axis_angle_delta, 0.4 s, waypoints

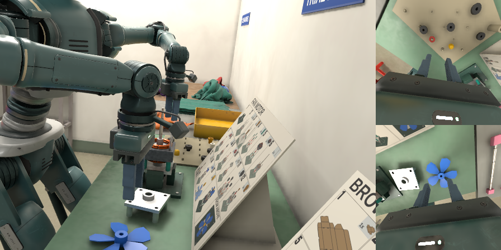R 361 -300 125, 1 1 -100, 1 -100 -1, 43. L 326 242 136, -1 -1 -100, 63 -77 0, 35. Base. Camera 520 -864 421, -12 96 -27, 98 15 11

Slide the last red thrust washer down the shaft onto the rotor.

right position: 0.0 0.0 0.0
left position: -0.3 3.4 -7.4; rotation: 0.05 -0.02 1.00 10.0
base: 0.0 0.0 0.0
